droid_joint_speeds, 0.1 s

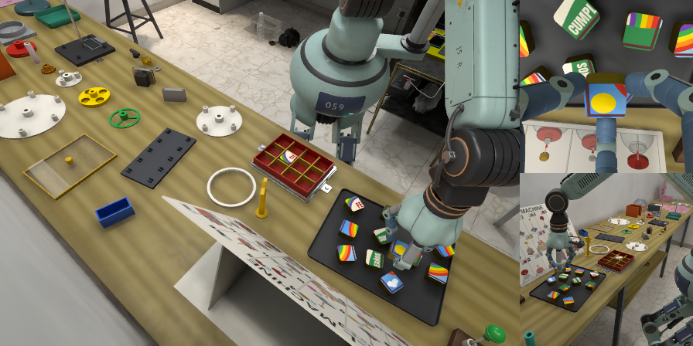R joints -6 40 78 -1 52 -29, 571 61 88, 1 1 -100, 82 58 1, 35, tips 0 -27 146, 22 12 146, -22 13 146. Torso joints 222. Base. Camera 850 -203 609, -63 -3 -78, -10 99 4

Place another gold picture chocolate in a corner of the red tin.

[0.32, -0.48, 0.94, 0.03, -0.49, -1.61, 0.86, 0.000, 0.000, 0.000, 0.000, 0.000, 0.000, 0.000, 0.000, 0.000, 0.000, 0.000, 0.000, 0.00]
